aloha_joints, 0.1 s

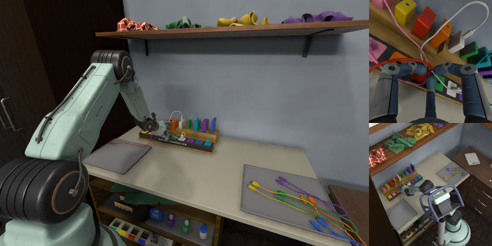R joints -13 46 99 34 -28 59, 699 105 79, 82 -7 -57, 1 -99 14, 16, tips 0 -17 132, 13 8 132, -13 8 132. Torso joints 309. Base. Camera -144 -360 551, 85 35 -40, 38 -93 0
[-0.234, 0.801, 1.725, 0.600, -0.490, 1.028, 0.11, 0.000, -0.017, 0.132, 0.013, 0.008, 0.132, -0.013, 0.008, 0.132, 0.309, 0.000, 0.000, 0.000]

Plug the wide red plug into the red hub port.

[-0.233, 0.801, 1.725, 0.600, -0.490, 1.028, 0.14, 0.000, -0.018, 0.132, 0.015, 0.009, 0.132, -0.016, 0.009, 0.132, 0.309, 0.000, 0.000, 0.000]
